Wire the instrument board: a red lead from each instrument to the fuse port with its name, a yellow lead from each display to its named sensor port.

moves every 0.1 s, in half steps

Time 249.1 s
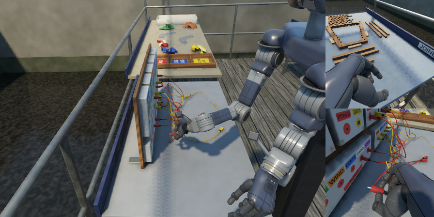C532 R507682469447585506505496600002t518534606i518557608m507545562r489543556l478542551e588660488 L541644345439579510521503598015t515474624i515432626m506456574r490460566l479461559e604670401

R438544502498518499500
R439530504498508499500
R454516506t501510495i501490494
R476506505t502511494i502488493
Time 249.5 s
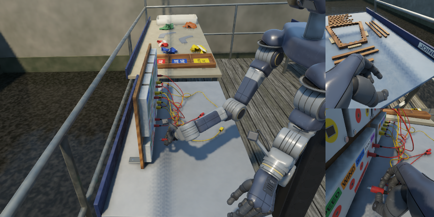C532 R494689469448585510514496599002t517534606i518557608m507545563r489543556l478542551e580653483 L541645345439579510521503598015t515474624i515432626m506456574r490460566l479461559e604670401

R495500502i502489494
Rt501507497i502492496m500500499
R502498501
hold
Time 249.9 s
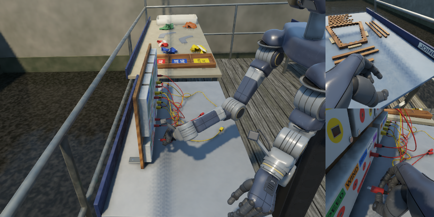C532 R493689469448585510513497599002t517534606i519557608m507545562r489543556l478542551e579652483 L541644345439579510521503598015t515474624i515432626m506456574r490460566l479461559e604670401

hold
hold
hold
hold
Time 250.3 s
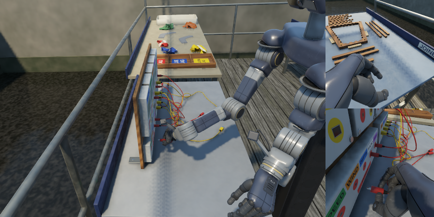C532 R493689469448585510513497599002t517534606i520557608m507545562r489543556l478542551e579652483 L541645345439579510521503598015t515474624i515432626m506456574r490460566l479461559e604670401

R483500504500506500500
R467500506500508500500
R470500504500506500500t502508496i501491495m500500501
R481500503t502507496i501492495
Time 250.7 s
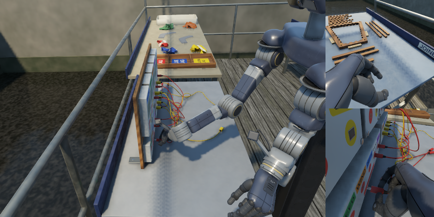C532 R488690470449585512517496598002t517534606i520557608m507545562r489543556l478542551e574646480 L541645345439579510521503598015t515474624i515432626m506456574r490460566l479461559e604670401

R486498503
R489496504
R495496502i500492496
R497496501t501508496i500491495
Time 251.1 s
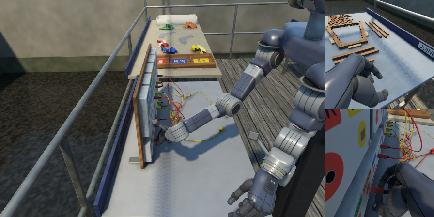C532 R486690470449585512517496598002t517534606i520557608m507545563r489543556l478542551e572644479 L541644345439579510521503598015t515474624i515432626m506456574r490460566l479461559e604670401

Rt502510495i501490494
Rt502512494i502488493
R499496502499500502500t503516491i503485490
R500494500498502504500t505523485i503478483r500500501l501500501
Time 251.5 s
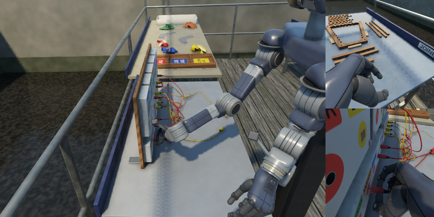C532 R485690471448585512518497598001t516534606i523557608m507545563r489543556l478542551e572644479 L541644345439579510521503598015t515474624i515432626m506456574r490460566l479461559e604670401

R500490496498502504500t505527481i501475480
R497490497501502503500t506526483i504476482
R494492498t506526482i505476481r500501499
R492492499t507527480i506474479l500500499
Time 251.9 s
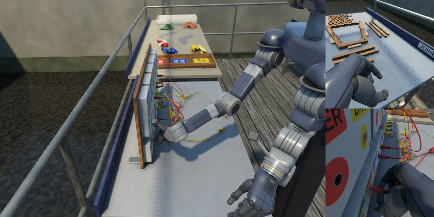C532 R485689470448584513519497598001t514535606i519557608m507545563r490543557l478542552e571642478 L541645345439579510521503598015t515474624i515432626m506456574r490460566l479461559e604670401

R487492499
R486492498
R485492496
R485492496
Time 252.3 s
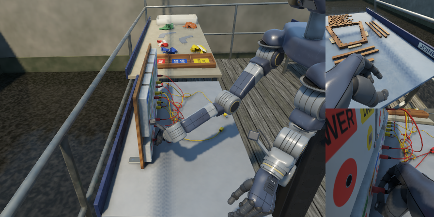C532 R483689470448584514520496598000t514536606i518558608m507545563r490543556l478542551e569639477 L541644345439579510521503598015t515474624i515432626m506456574r490460566l479461559e604670401

R485490496
hold
hold
hold
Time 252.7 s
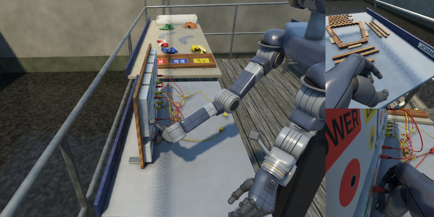C532 R483689470448584514520497598000t513537605i518558608m507545563r490543556l478542551e568637477 L541644345439579510521503598015t515474624i515432626m506456574r490460566l479461559e604670401

Lt500501500i500499500
Lt500509502i499489502
Lt500522502i499476501
Lt500532499i500469498
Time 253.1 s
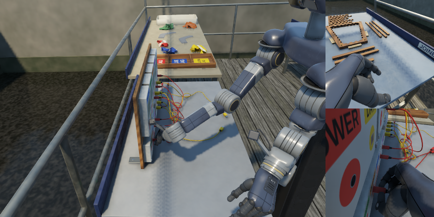C532 R483689470448584514520497598000t513537605i518559608m507545563r490543556l478542551e568637477 L541644345439579510521503598039t515489626i514414627m506456574r490460566l479461559e604670401

Lt501529497i501475496
Li501486497
hold
hold
hold
